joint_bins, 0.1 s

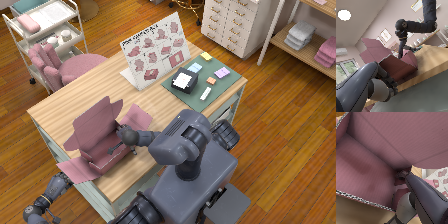R joints 26 13 -48 108 -6 -106 50, 478 -90 873, -10 -18 -98, 98 -20 -7, 96, tips 15 -34 108, 21 126 110, 6 126 112, -13 127 108, -29 121 88. L joints 23 44 -33 68 138 -70 -104, 508 219 874, 16 -69 -70, -15 69 -71, 0, tips 15 -37 125, 21 -50 126, 4 -52 126, -13 -53 122, -28 -59 109. Torso joints 752. Base. Camera -181 371 2233, 39 -44 -81, -72 -69 3

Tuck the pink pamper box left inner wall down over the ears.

128 128 128 128 128 128 128 255 128 128 128 128 128 128 128 128 128 128 128 128 128 128 128 136 120 124 119 125 118 127 0 128 127 128 128 128 128 128 128 128 128 128 128 128 130 128 128 128 128 128
